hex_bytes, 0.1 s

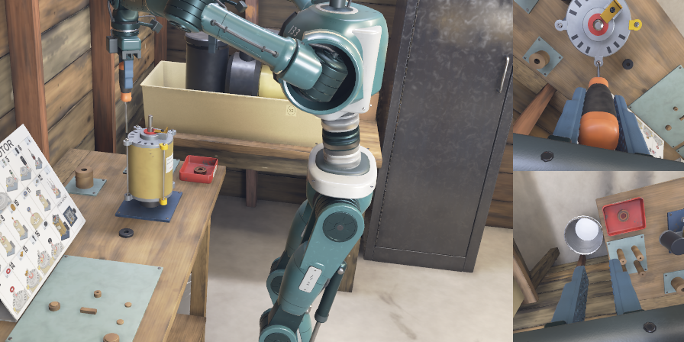R -91 537 1941, 1 100 1, -11 1 -99, 25. L -289 545 1602, 0 100 -1, 42 -1 -91, 29. Base. Camera 921, 3 43 90, 100 -7 0

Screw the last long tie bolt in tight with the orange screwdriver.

800800800800800800C697FE7FD8077F77FF569FE5800800800
